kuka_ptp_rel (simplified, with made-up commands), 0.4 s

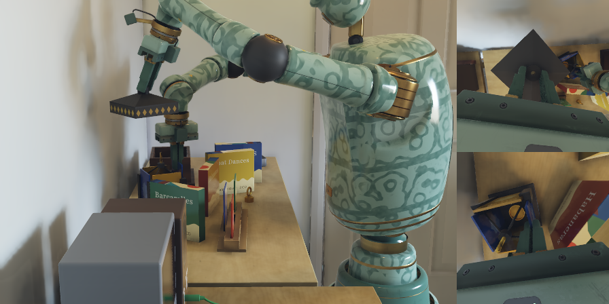R joints 108 26 -106 86 -113 94 -80, 559 -140 893, 1 -4 -100, -94 -34 0, 3. L joints 117 21 -76 73 -132 114 -6, 628 98 1145, 37 -14 -92, -36 -93 0, 25. Torso joints 257. Base. Camera 554 1550 1310, -8 -97 -22, -100 8 0

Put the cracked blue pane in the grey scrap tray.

R: PTP_REL {A1 9.19, A2 0.33, A3 1.00, A4 -0.50, A5 4.08, A6 8.20, A7 -5.65}
R: GRIP(0.0)
L: PTP_REL {A1 -0.01, A2 -0.08, A3 -0.02, A4 -0.13, A5 0.00, A6 -0.02, A7 -0.04}
L: GRIP(18.5)
